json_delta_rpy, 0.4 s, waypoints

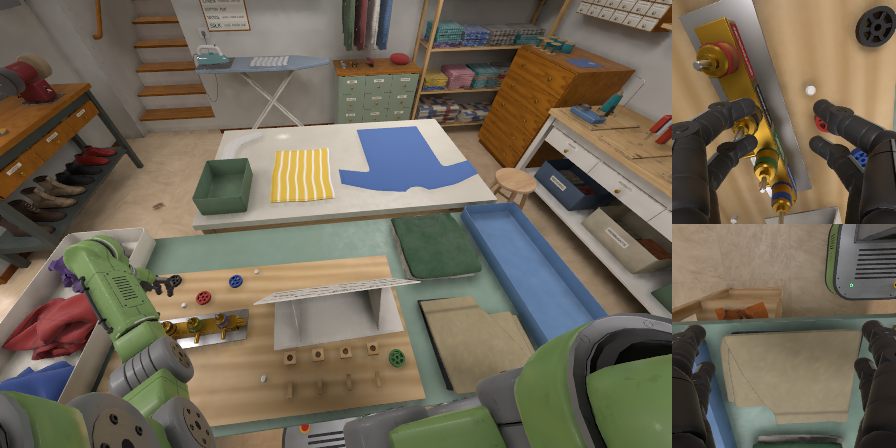R 106 -496 186, 0 0 -100, 0 100 0, 126, tips 18 -74 147, 18 74 147, -18 74 147, -18 -74 147. L 458 495 138, -1 0 -100, 96 -27 -1, 47, tips 19 32 146, 18 -32 147, -18 -32 147, -18 32 147. Base. Camera 109 -7 850, 64 -7 -76, -10 -99 0

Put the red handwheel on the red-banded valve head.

{"right": {"position": {"x": 0.0, "y": 0.1, "z": 0.0}, "rotation": {"roll": 0.1, "pitch": 0.0, "yaw": 0.0}, "index": {"index_x": 0.0, "index_y": -0.1, "index_z": 0.0}, "middle": {"middle_x": 0.0, "middle_y": -0.1, "middle_z": 0.0}, "ring": {"ring_x": 0.0, "ring_y": 0.1, "ring_z": 0.0}}, "left": {"position": {"x": 61.9, "y": -70.5, "z": -71.6}, "rotation": {"roll": -0.3, "pitch": -0.3, "yaw": 19.4}, "thumb": {"thumb_x": 0.0, "thumb_y": 0.1, "thumb_z": 0.0}, "index": {"index_x": 0.0, "index_y": -0.1, "index_z": -0.1}, "middle": {"middle_x": 0.0, "middle_y": -0.1, "middle_z": -0.1}, "ring": {"ring_x": 0.0, "ring_y": 0.4, "ring_z": -0.1}}, "base": {"forward": 0.0, "left": 0.1, "turn_left": 0.0}}
